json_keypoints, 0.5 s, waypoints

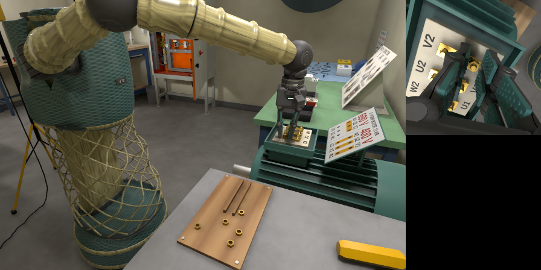R 903 -11 89, 0 -1 -100, -99 -14 0, 18. Base. Camera 978 -737 420, -42 79 -44, 89 45 -3
{"arm": {"points": [902.8, -9.8, 209.2, 922.2, -7.8, 89.2, 884.1, -13.3, 89.1]}, "base": [0.0, 0.0, 0.000]}

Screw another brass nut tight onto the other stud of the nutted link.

{"arm": {"points": [898.0, -26.8, 232.9, 924.8, -21.4, 113.0, 871.9, -33.7, 112.9]}}
